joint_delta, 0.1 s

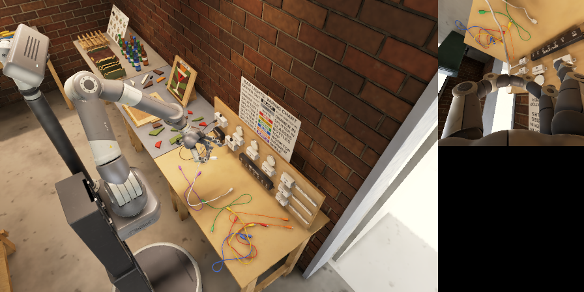R joints -93 36 -71 132 -17 37 -14, 477 55 1212, 32 -53 -79, 81 59 -7, 0, tips 0 -13 159, 30 94 176, 0 5 161, -30 95 176. Torso joints 987. Base. Camera 19 -713 2280, 38 56 -74, 83 -56 0

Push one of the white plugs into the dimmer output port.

R529483580526531424492501t500517488i500501500m500474481r500500500 B500500500
